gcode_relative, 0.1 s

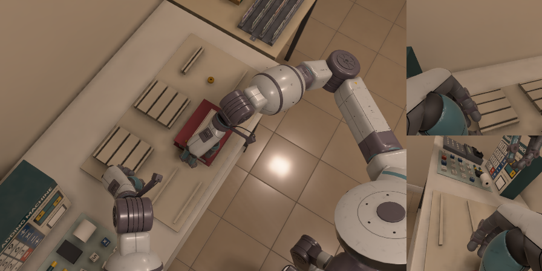R 663 30 72, -1 0 -100, 37 93 0, 36, tips 25 30 153, 34 86 155, 9 86 154. L 738 260 208, -2 -46 -89, -99 -14 9, 17, tips 21 -39 153, 30 -76 155, 6 -76 155. Base. Camera 413 493 1386, 20 -37 -91, -76 -64 9

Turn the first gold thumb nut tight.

T1 G91 G1 X2.8 Y3.4 Z-0.1 A0.0 B0.0 C0.0 S28.8
T2 G91 G1 X0.0 Y0.0 Z0.0 A0.0 B0.0 C0.0 S16.5
